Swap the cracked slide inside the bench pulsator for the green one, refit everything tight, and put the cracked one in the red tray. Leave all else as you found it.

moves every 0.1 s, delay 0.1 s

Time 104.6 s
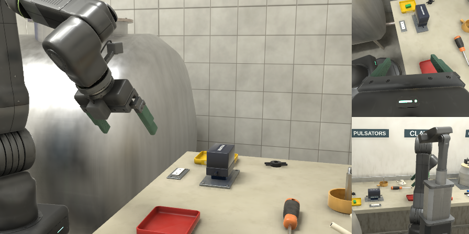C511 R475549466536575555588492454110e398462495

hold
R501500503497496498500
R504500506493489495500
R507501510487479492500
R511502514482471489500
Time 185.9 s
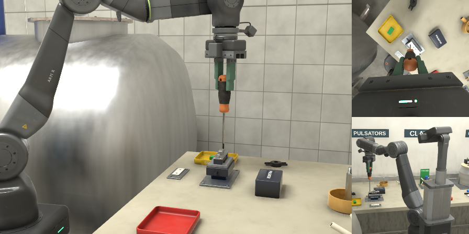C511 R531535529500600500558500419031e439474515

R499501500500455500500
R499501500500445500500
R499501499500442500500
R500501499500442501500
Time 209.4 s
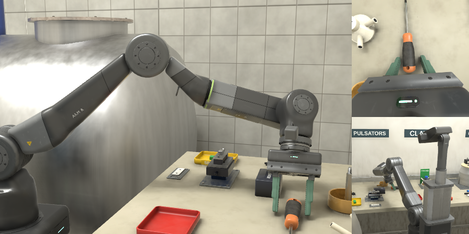C511 R560593459487590457404500529055e482510499

R499490501503500499500
R498480504
R489473519501501501500
R480473536499502503500
R475473548497502503500
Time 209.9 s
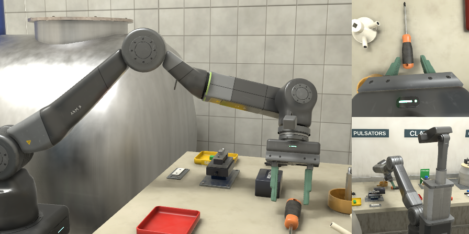C511 R558586462486591460404499530055e479506500

R472477553497501502500
R471479554497501502500
R471479554497501502500
R471480554496501501500
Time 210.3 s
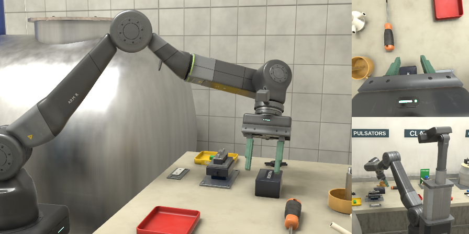C511 R545575487482588456405497532055e467494514

R471481554496500500500
R472484553496499500500
R474488550496499501500
R480492539497500500500
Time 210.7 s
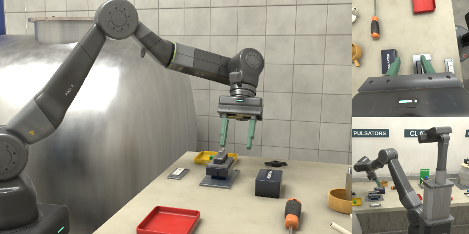C511 R534568511483585450405499531055e457488525

R486495525498500500500
R492497511
R497499503
hold
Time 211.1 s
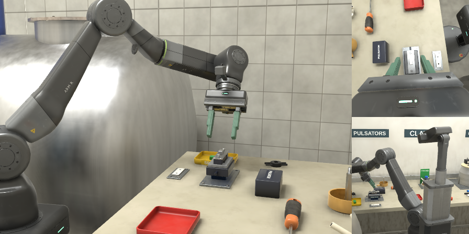C511 R529566520483583447405500531055e455487529

hold
R499505499500500500478
R499511499
R499516499
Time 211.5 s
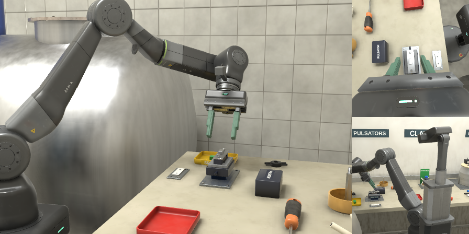C511 R529567520483583447405500531055e455487529

R499518499
R499516499
R499512499
R499506499
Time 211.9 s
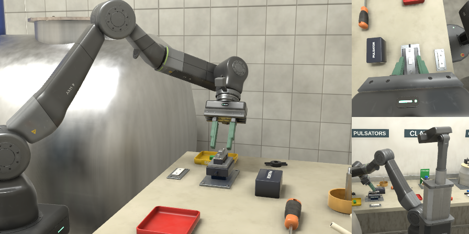C511 R529575520482583447405499531033e457489530

hold
hold
hold
hold
R499499499501500499467
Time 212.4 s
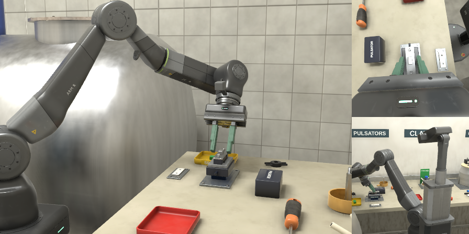C511 R529576520482583447405500531033e458490530

hold
R499499499500500500500
R499499500
hold
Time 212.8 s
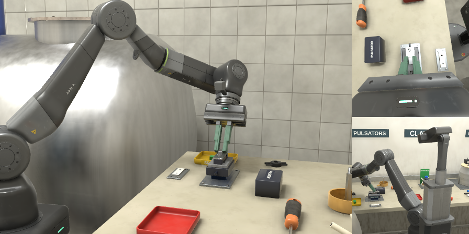C511 R529576520483583448405500531011e457489530

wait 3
R499498499
R499497499
R499496499
R499496499
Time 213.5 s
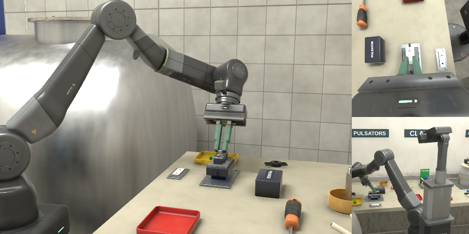C511 R529575520483583448405500531011e457489530

R499496499
hold
R499497500
hold
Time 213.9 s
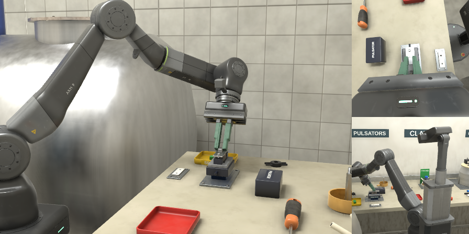C511 R529574520483583448405500531011e457489530

R499497499
hold
R499497499
R499496500
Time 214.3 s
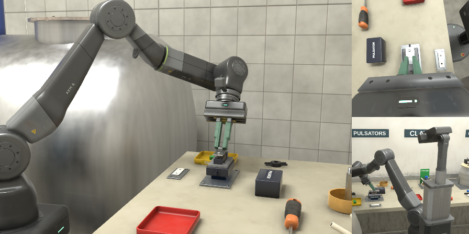C511 R529574520483583448405500531011e457489529

hold
hold
R499499499
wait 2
R497495492
R495491482500499498500
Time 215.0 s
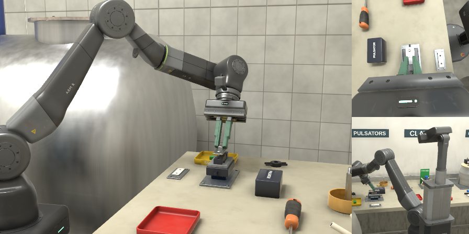C511 R529573520483583448405500531011e457488529

R492490465501499496500
R489493451501500496500
R488504444
R488516446
